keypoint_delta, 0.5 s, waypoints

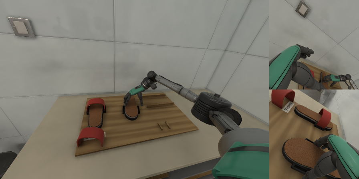R 33 414 528, 0 99 -11, -100 0 -6, 94, tips 15 -8 124, 21 101 126, 4 100 126, -13 101 122, -28 100 105. L -384 81 244, 85 23 48, 50 -3 -87, 96, tips 15 12 123, 21 -106 124, 4 -106 125, -13 -107 122, -28 -104 102. Head -31 21. Camera 1275, 5 49 87, 100 -9 0

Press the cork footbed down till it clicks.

R538516502503501512494500504t500500500i500500500m500501500r500501500l500501499 L500500500
